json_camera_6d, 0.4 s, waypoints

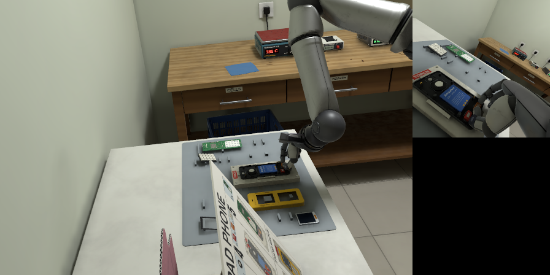R 200 72 990, -27 84 47, -4 -50 87, 4, tips 15 27 91, 15 49 92, 6 37 53, -9 36 47. Base. Camera 1418, -9 -86 -50
{"arm": {"position": [0.200, 0.072, 0.990], "rotation": [-0.962, -0.214, -0.172, -0.044, -0.500, 0.865], "gripper": 0.004, "thumb": [0.015, 0.027, 0.091], "index": [0.015, 0.049, 0.092], "middle": [0.006, 0.037, 0.053], "ring": [-0.009, 0.036, 0.047]}, "base": [0.000, 0.000, 0.000]}

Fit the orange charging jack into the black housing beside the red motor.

{"arm": {"position": [0.199, 0.072, 0.994], "rotation": [-0.962, -0.214, -0.172, -0.044, -0.500, 0.865], "gripper": 0.000, "thumb": [0.015, 0.032, 0.088], "index": [0.016, 0.044, 0.090], "middle": [0.006, 0.037, 0.053], "ring": [-0.008, 0.036, 0.047]}, "base": [0.000, 0.000, 0.000]}
